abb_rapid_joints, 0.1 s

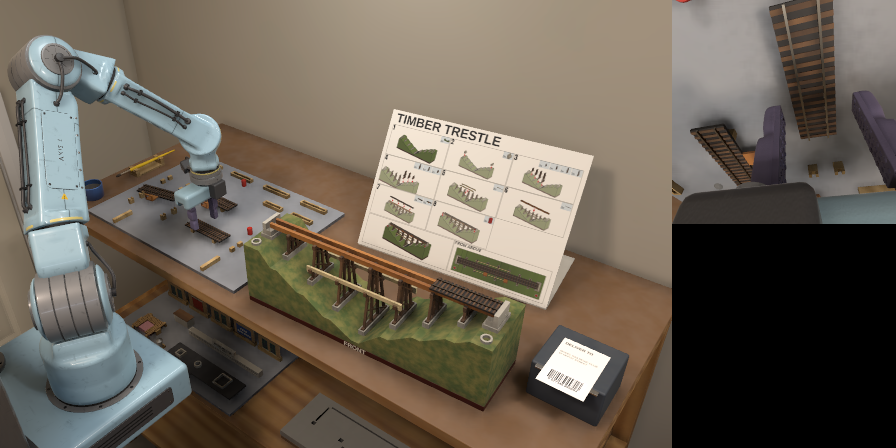R joints -59 41 -57 118 32 56 49, 476 136 51, 0 0 -100, -100 0 0, 46. Torso joints 513. Base. Camera -320 -878 851, 64 53 -55, 63 -78 -2
MoveAbsJ [-59.4,40.5,-57.3,117.8,32.2,56.2,48.9], vmax, fine, tool0;
g_MoveTo 45.8;
Set_torso [512.6];
Set_base [0.0,0.0,0.0];

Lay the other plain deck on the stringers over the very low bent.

MoveAbsJ [-58.2,41.2,-56.1,118.9,34.3,54.4,47.5], vmax, fine, tool0;
Set_base [0.0,0.1,0.0];
